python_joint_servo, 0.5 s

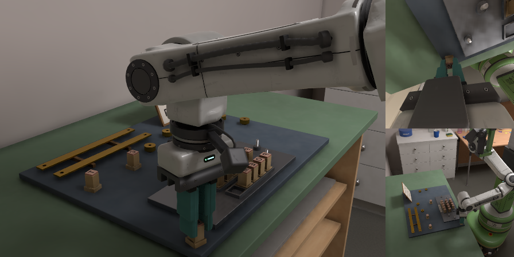R joints -107 72 114 109 -64 -75 15, 564 266 48, 0 1 -100, -39 -92 0, 17. Torso joints 503. Base. Camera 335 718 385, 43 -83 -36, -89 -46 0
arm.servo_j([-1.874, 1.252, 1.982, 1.898, -1.116, -1.313, 0.253])
arm.gripper.move(0.017)
torso.move(0.503)
base.move(0.000, 0.000, 0.000)

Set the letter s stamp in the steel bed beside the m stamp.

arm.servo_j([-1.866, 1.283, 1.974, 1.950, -1.136, -1.327, 0.295])
arm.gripper.move(0.000)
